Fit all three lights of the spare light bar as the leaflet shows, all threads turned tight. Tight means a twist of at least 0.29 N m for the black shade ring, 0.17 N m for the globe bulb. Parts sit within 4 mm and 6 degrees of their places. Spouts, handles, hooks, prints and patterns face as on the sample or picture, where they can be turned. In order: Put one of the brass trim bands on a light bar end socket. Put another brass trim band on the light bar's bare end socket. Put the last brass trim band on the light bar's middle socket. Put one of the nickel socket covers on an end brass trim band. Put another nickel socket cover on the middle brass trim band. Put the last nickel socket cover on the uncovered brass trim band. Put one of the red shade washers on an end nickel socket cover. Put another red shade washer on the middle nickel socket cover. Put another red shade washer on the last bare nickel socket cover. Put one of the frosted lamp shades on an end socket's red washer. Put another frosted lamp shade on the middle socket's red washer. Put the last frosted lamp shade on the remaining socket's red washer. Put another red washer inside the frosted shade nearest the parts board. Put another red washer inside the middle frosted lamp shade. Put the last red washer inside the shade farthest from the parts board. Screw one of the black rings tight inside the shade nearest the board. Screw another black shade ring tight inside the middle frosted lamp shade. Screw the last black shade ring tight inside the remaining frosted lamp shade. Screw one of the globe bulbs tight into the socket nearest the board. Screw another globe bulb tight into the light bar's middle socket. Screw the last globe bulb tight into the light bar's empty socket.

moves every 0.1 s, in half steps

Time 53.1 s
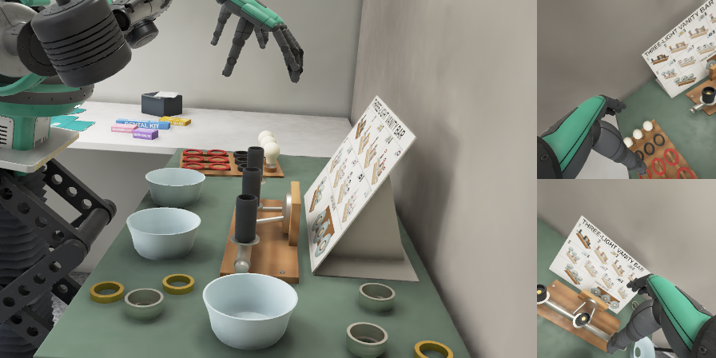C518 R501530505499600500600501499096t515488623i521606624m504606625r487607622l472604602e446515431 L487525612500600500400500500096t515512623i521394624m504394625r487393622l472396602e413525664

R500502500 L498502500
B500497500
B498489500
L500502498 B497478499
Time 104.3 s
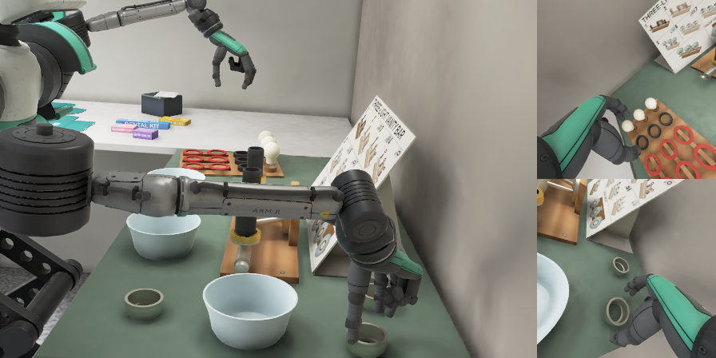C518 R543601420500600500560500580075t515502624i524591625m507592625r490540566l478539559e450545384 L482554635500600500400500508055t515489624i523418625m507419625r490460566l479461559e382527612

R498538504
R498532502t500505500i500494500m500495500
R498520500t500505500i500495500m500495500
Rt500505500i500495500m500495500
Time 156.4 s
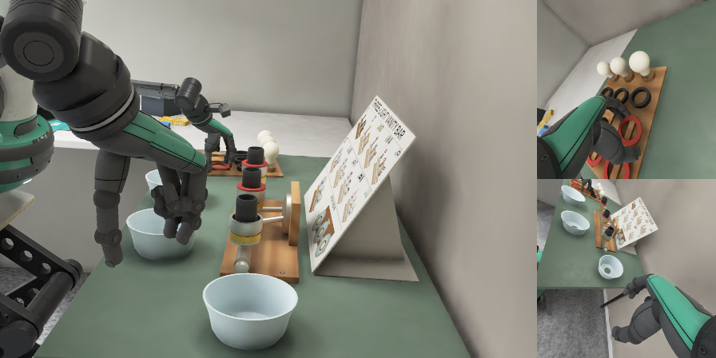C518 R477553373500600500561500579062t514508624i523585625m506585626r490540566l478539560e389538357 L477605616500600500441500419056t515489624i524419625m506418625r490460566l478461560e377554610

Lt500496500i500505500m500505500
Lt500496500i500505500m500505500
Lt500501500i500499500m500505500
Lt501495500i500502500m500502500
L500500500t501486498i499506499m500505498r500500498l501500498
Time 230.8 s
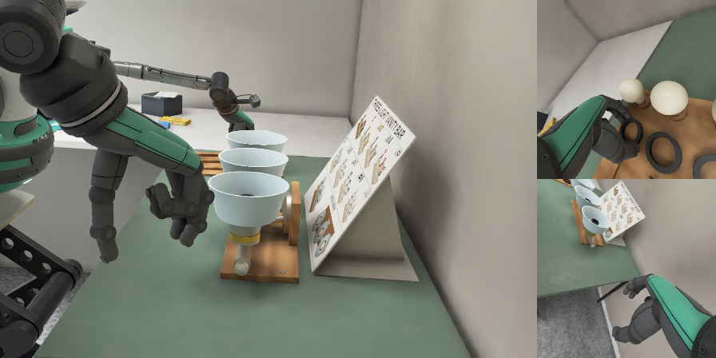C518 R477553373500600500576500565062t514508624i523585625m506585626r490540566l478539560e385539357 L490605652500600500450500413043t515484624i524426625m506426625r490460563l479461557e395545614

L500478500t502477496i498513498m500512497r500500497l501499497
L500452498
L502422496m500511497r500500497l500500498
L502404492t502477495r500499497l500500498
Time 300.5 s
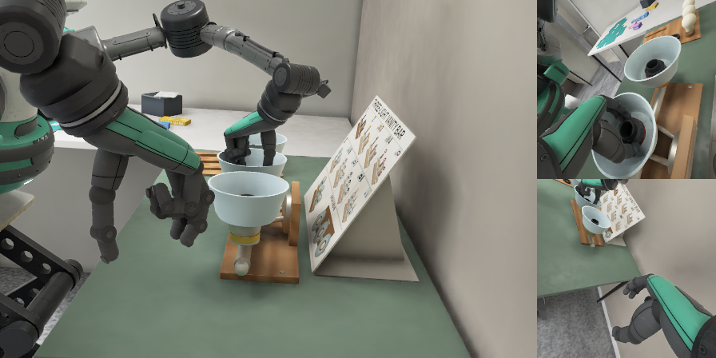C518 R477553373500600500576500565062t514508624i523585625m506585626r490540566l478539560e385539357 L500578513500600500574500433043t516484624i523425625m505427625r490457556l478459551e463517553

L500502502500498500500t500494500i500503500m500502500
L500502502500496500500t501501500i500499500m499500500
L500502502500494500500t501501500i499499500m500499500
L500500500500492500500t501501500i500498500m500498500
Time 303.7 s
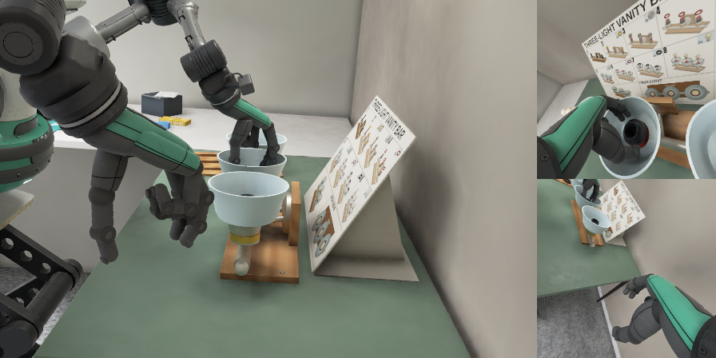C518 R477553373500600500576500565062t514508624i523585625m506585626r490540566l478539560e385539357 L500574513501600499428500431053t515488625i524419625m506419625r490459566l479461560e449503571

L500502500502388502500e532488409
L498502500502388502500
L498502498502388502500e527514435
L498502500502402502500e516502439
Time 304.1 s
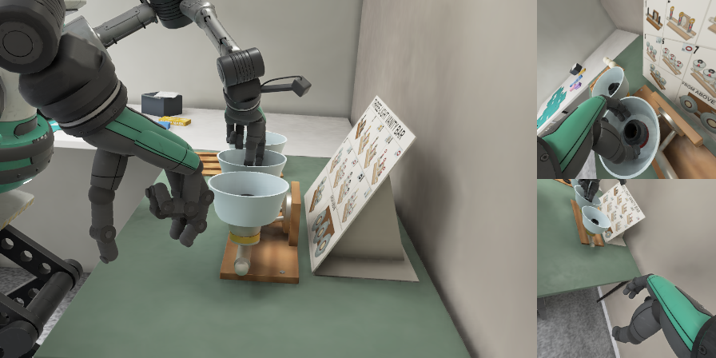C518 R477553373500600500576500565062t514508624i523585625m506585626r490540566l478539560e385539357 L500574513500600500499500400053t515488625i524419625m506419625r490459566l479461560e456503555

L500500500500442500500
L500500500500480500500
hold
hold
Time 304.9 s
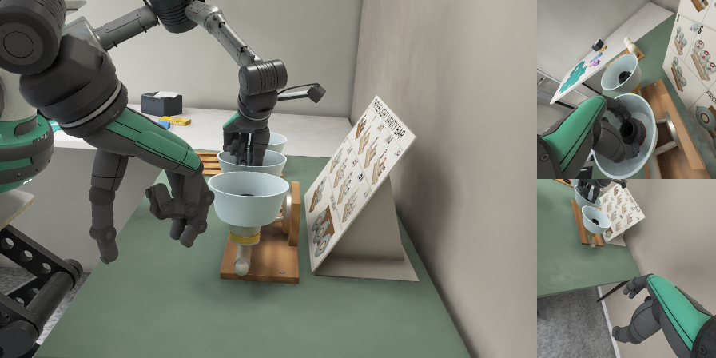C518 R477553373500600500576500565062t514508624i523585625m506585626r490540566l478539560e385539357 L500577513500600501523501403047t515485625i524423625m506423625r490459566l479461560e458504550

L500504500498514500500t500496500i499502500m500501500
L500504500500524500500t500489498i499504499m500503499r500500498l500500498e492488504
L500504500500554500500t500483497i499506499m500506498r500500497
L500504500500586500500t500483497i500507499r500500497l501500497
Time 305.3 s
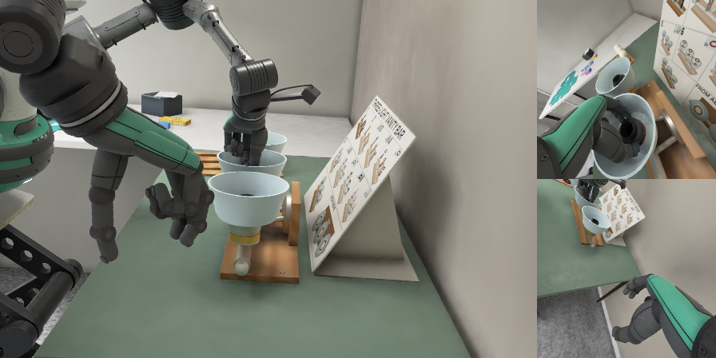C518 R477553373500600500576500565062t514508624i523585625m506585626r490540566l478539560e385539357 L500577513500600500502500400044t516484624i524424625m506424625r490460564l479461558e456502552

L498502500498604500500t500483497i499509499m500508498r500500497e468474555
L498502500498608500500r500500497l501499497
L498502500498608500500r500500497e459488578
L498504498498608500500r500500497l500500498e462512596
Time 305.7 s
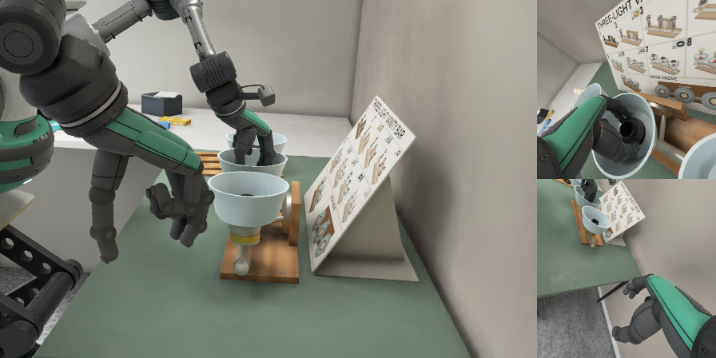C518 R477553373500600500576500565062t514508624i523585625m506585626r490540566l478539560e385539357 L500577513500600500433500426044t516483624i524424625m506424625r490460560l479460555e449499566

L498504498498608500500t499484497r500500497l500500498e462536606
L496502500498606500500
L496504498498606500500
L496502498498606500500t500485498r499499498l500499499e454564590
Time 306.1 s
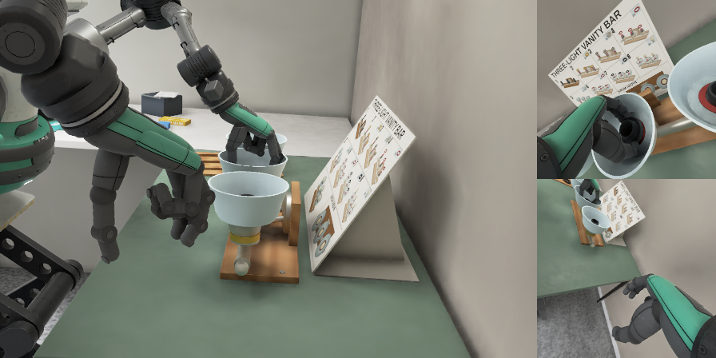C518 R477553373500600500576500565062t514508624i523585625m506585626r490540566l478539560e385539357 L500578513500600501400500493044t515482624i524423626m506423625r491460558l479460553e441507586

L496502500498602500500
L496502500498596500500
L498504500498592502500m500510497r500498499l500499499
L498502500498590502500
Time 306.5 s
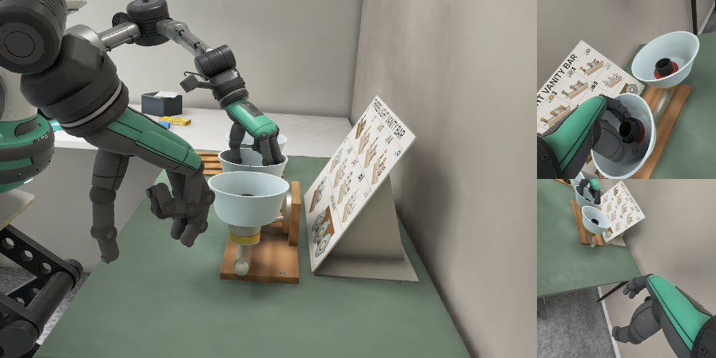C518 R477553373500600500576500565062t514508624i523585625m506585626r490540566l478539560e385539357 L500578513501600501419500559044t513482624i523423626m506423625r490458556l478459552e435518598

L498502500496590502500e510556512
L498502498498594502500e524570501
L498502500498598502500t503485497m500510498
L498504500498602502500
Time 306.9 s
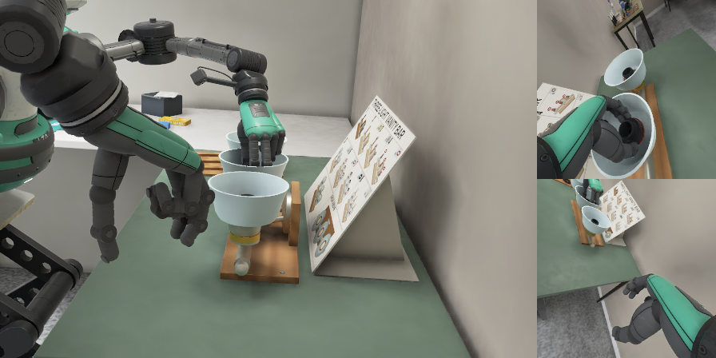C518 R477553373500600500576500565062t514508624i523585625m506585626r490540566l478539560e385538357 L500578513500600501473499596044t513483625i523424626m506424625r490457556l478459551e439530598

L498504500498606500500
L498502500500608500500
L498502500500608500500e565506427
L498502500500608500500
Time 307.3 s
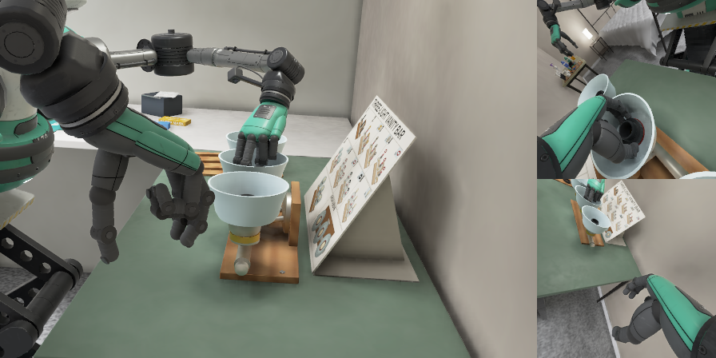C518 R477553373500600500576500565062t514508624i523585625m506585626r490540566l478539560e385539357 L500578513500600500538500592044t514484624i523425626m506425625r490457556l478459551e452534586

L496502500500608500500t502483497m500507498e555492416
L498502500500608500500e547486414
L498502500500608498500
L498504500502608498500e529476423
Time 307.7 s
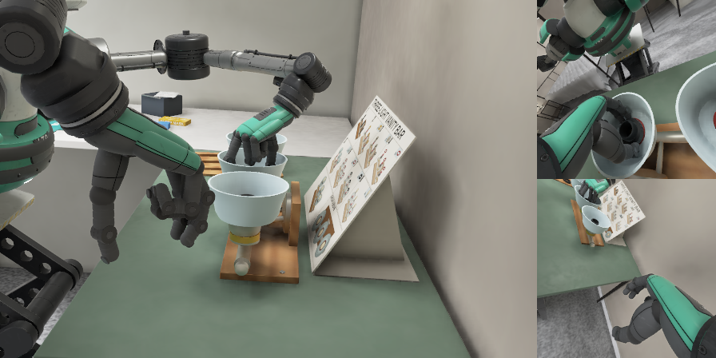C518 R477553373500600500576500565062t514508624i523585625m506585626r490540566l478539560e385539357 L500578513500600499595500531044t516484624i523425626m505426625r490457556l478459551e462533569

L498502500502598500500e517454431
L498502502502562500500t497483497
hold
Lt491483497m501504499
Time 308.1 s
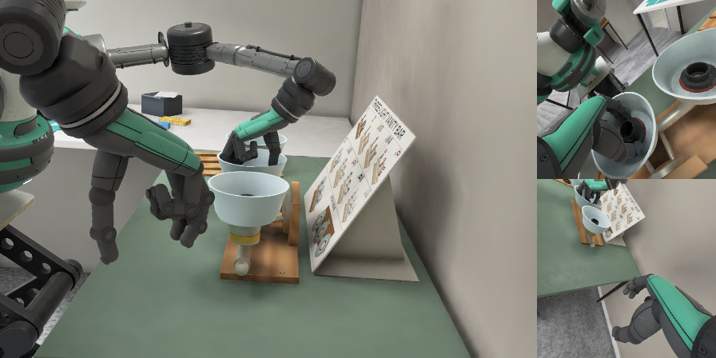C518 R477553373500600500576500565062t514508624i523585625m506585626r490540566l478539560e385539357 L500578512499600499599501485043t521484624i523425626m505427625r490457556l478459551e464528560

hold
L498502502502512498500t491478495i500509498m501506498e500484492
L498502500502550498500t491475494i500511498m501508498e497456472
L498502500500580498500t491474494m501509498e494442462
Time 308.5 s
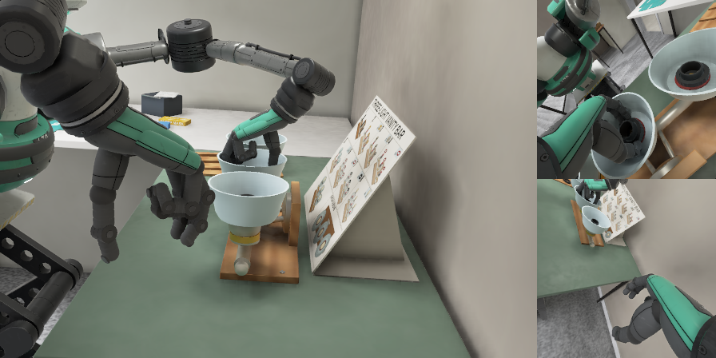C518 R477553373500600500576500565062t514508624i523585625m506585626r490540566l478539560e385539357 L500578513499600499598500480043t521484624i523425625m505427625r490457556l478459551e464524558

L498502500502562500500t488475494
Lt486475494i500511498
hold
L500502502500504498500t482475493
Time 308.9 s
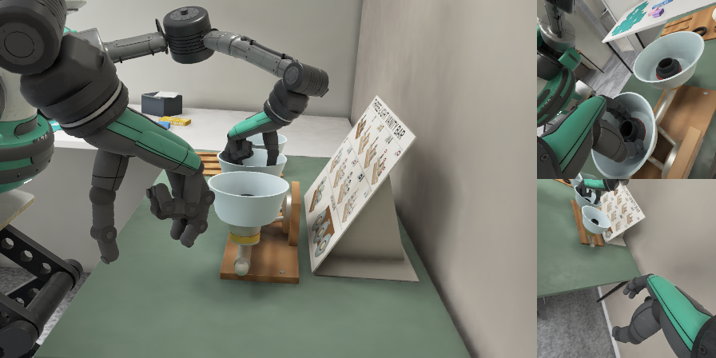C518 R477553373500600500576500565062t514508624i523585625m506585626r490540566l478539560e385539357 L500578513499600500586501449042t524483624i523425625m505427625r490457556l478459551e464520554

hold
Lt488482496i500508498m501506498
L498502500500502498500t496495500i500503500m500502500
L498502500500500498500t500501500i500499500m500499500
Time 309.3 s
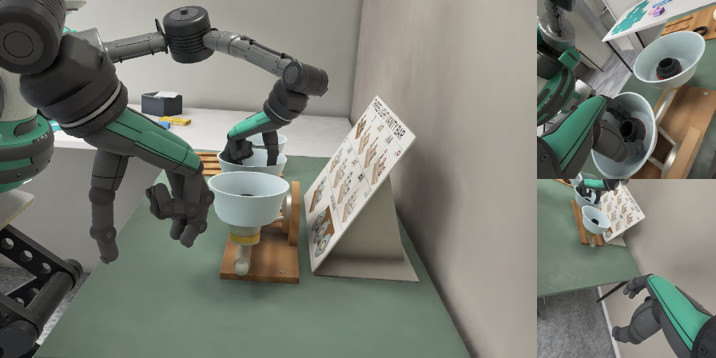C518 R477553373500600500576500565062t514508624i523585625m506585626r490540566l478539560e385539357 L500578513500600500587500450043t525484624i523424626m505427625r490457556l478459551e464520555

Lt500502500i500499500m500499500
Lt499502500i500498500m500498500
Lt499502500i500498500m500497500
L500502502500500500500t497505500i500495500m500492500r500501502l500501501
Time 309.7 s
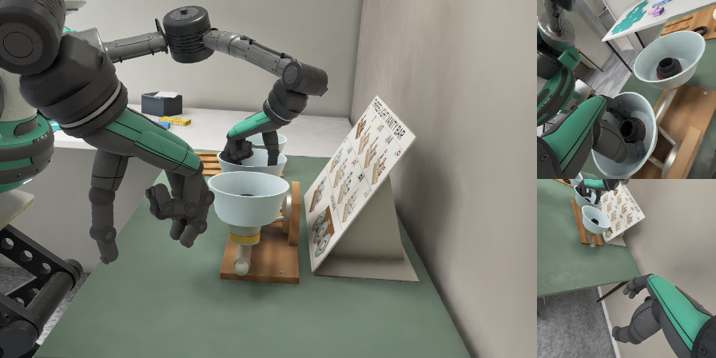C518 R477553373500600500576500565062t514508624i523585625m506585626r490540566l478539560e385539357 L500578512500600500586500450048t524486624i523422626m505425625r490457556l478459551e464520555

Lt494504500m501491500r500501504l500501503
Lt493501500m502490500
L498498502t494501500i500498500m502490500r500501506l501502503
L496480504500494498500t497506500i501493500m501485499l501501505e492476502
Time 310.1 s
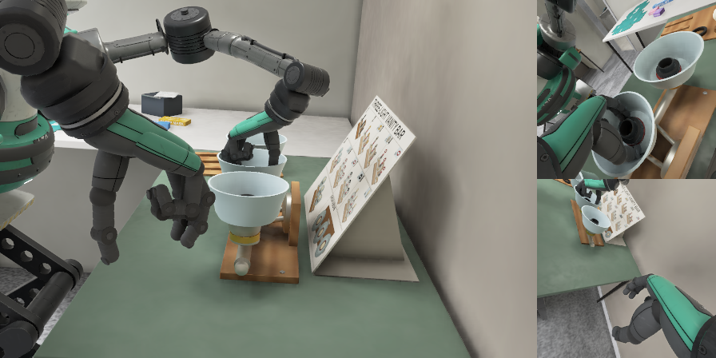C518 R477554373500600500576500565062t514508624i523585625m506585626r490540566l478539560e385539357 L500578512499600500587501450057t517490624i523417626m507418626r490459562l478461555e464520554

L496460508500482498500t498506500m501484499r500501505e488460502
L497446518500458498500t499505500m500486499r500500502e481460517
L495442530500436500500t499502500i500498500m500487499r500500502l500500502e479468535
L496452546500426500500e476484559
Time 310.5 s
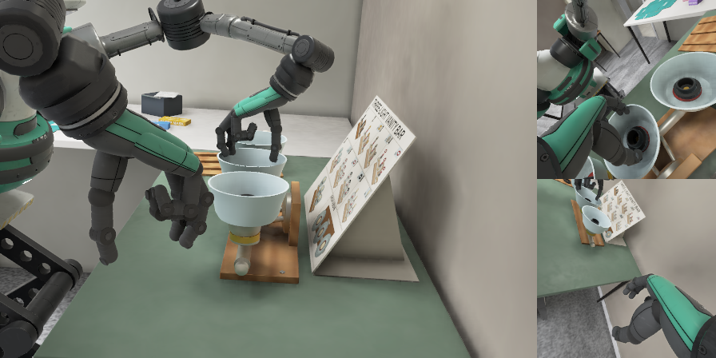C518 R477554373500600500576500565062t514508624i523585625m506585626r490540566l478539560e385539357 L499567517500600500598500481074t515496624i524411626m507402624r490459566l479461559e461514557

L500460558500424500500m499502500e471486569
L499474564500426500500m499508501e467492575
L497484566500426500500m499508501e459494580
L497490568500426500500m500505501e455506584
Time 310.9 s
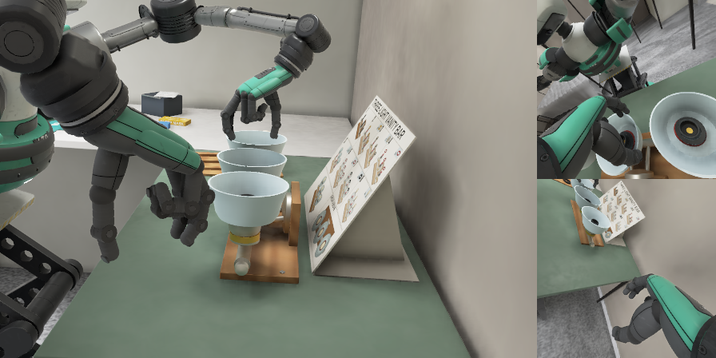C518 R477553373500600500576500565062t514508624i523585625m506585626r490540566l478539560e385539357 L499561530500600500594500534071t515496624i524411626m506409625r490459566l479461560e454512573

L495498570500426502500e453518584
L497502570500426502500
L499502570500426500500e441522578
L497504568500426500500e435526575
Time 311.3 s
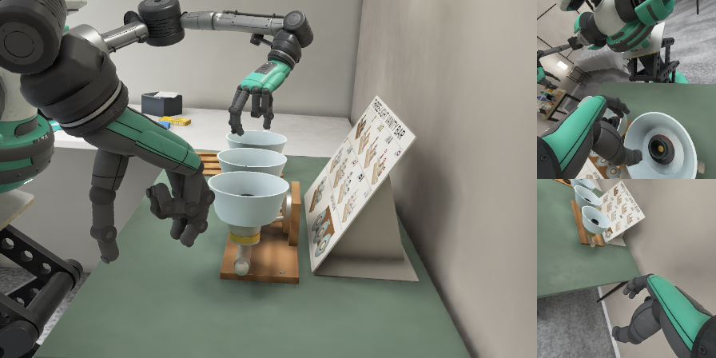C518 R477553373500600500576500565062t514508624i523585625m506585626r490540566l478539560e385539357 L499561544500600500563500577070t515496624i524411626m506410626r490459566l479461560e443516590

L497502568500426500500e429526569
L497502568500426500500e428532563
L497502570502426500500
L497502570502426500500
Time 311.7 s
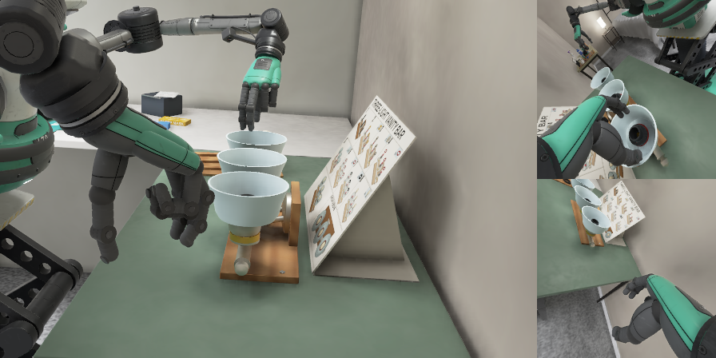C518 R477553373500600500576500565062t514508624i523585625m506585626r490540566l478539560e385539357 L498561559500600500515500599070t515496624i524411626m506410626r490459566l479461560e429523603

L497502568500426500500
L497502568500426500500
L497502568500426500500
L497502570502426500500
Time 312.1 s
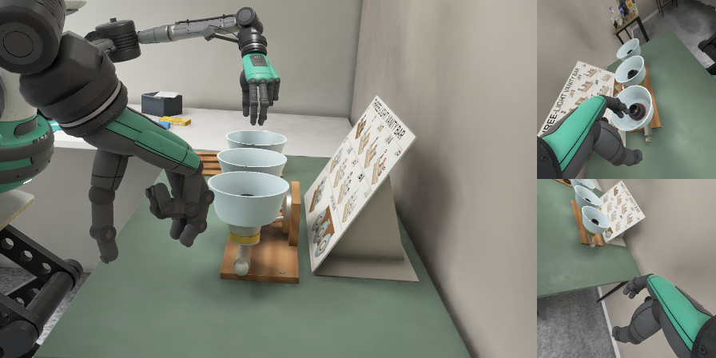C518 R477553373500600500576500565062t514508624i523585625m506585626r490540566l478539560e385539357 L497562573500600500462500593070t515496624i524411626m506410626r490459566l479461560e414531611

L497502570502426500500
L497502568500426500500
L497504568500426500500
L497502568502426500500
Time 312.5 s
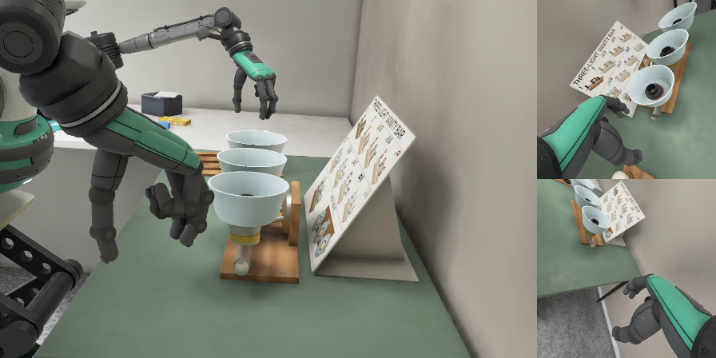C518 R477553373500600500576500565062t514508624i523585625m506585626r490540566l478539560e385539357 L497562588500600499420500560070t515496624i524411626m506410626r490459566l479461560e402539614

L497502568502426500500
L497504568500426500500e472526499
L497506568500428500500e480524499
L499512566502428500500e486520499
